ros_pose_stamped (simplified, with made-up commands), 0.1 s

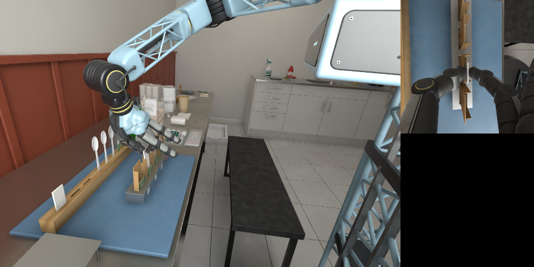R 612 -24 150, -4 -46 -89, -96 -23 16, 0, tips 0 -12 176, 30 113 166, 0 11 178, -30 114 166. Base. Camera 200 513 482, 34 -86 -37, -92 -39 7
pose: {position: {x: 0.6122, y: -0.0236, z: 0.1504}, orientation: {x: 0.773, y: -0.589, z: 0.125, w: 0.199}}
gripper: {position: 0.0002}
thumb: {thumb_x: 0.0000, thumb_y: -0.0123, thumb_z: 0.1761}
index: {index_x: 0.0303, index_y: 0.1134, index_z: 0.1664}
middle: {middle_x: 0.0000, middle_y: 0.0111, middle_z: 0.1784}
ring: {ring_x: -0.0303, ring_y: 0.1135, ring_z: 0.1664}
base: {forward: 0.0000, left: 0.0000, turn_left: 0.000}

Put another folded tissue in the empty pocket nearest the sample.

pose: {position: {x: 0.6117, y: -0.0245, z: 0.1523}, orientation: {x: 0.774, y: -0.589, z: 0.125, w: 0.199}}
gripper: {position: 0.0000}
thumb: {thumb_x: 0.0000, thumb_y: -0.0113, thumb_z: 0.1761}
index: {index_x: 0.0303, index_y: 0.1144, index_z: 0.1654}
middle: {middle_x: 0.0000, middle_y: 0.0101, middle_z: 0.1784}
ring: {ring_x: -0.0303, ring_y: 0.1145, ring_z: 0.1654}
base: {forward: 0.0002, left: 0.0000, turn_left: 0.000}
